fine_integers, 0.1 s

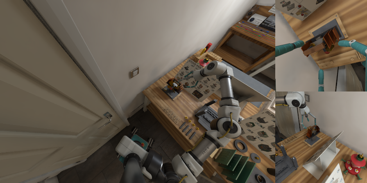R 751 -71 272, 11 32 -94, -97 -16 -17, 99, tips 0 -56 200, 49 28 200, -48 28 200. Base. Camera 109 28 994, 39 26 -88, 54 -84 -1
75054,-7059,27176,-21688,17842,1722,9946,0,-5617,19981,4878,2831,19960,-4836,2790,19986,0,0,0

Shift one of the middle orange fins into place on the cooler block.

74447,-6941,30259,-21704,17853,1734,10006,0,-5641,19981,4908,2860,19959,-4791,2795,19983,1,-3,0
